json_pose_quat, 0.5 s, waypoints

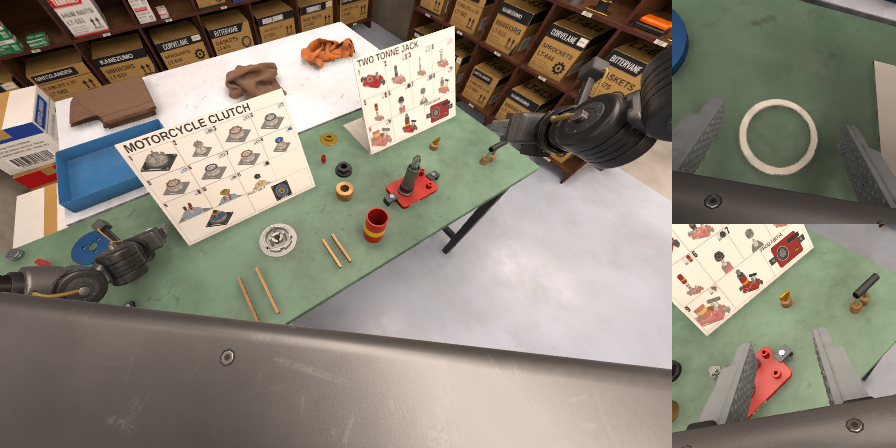R 591 -302 323, 80 4 -59, 5 -100 0, 44. L 402 587 24, 62 48 -62, 61 -79 1, 88. Base. Camera 117 8 671, 51 5 -86, 11 -99 0
{"right": {"position": [0.591, -0.302, 0.323], "rotation": [0.010, -0.892, -0.024, -0.451], "gripper": 0.044}, "left": {"position": [0.402, 0.587, 0.024], "rotation": [0.138, -0.852, -0.291, -0.413], "gripper": 0.088}, "base": [0.000, 0.000, 0.000]}

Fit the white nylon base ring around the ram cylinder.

{"right": {"position": [0.591, -0.303, 0.323]}, "left": {"position": [0.405, 0.588, 0.016]}}
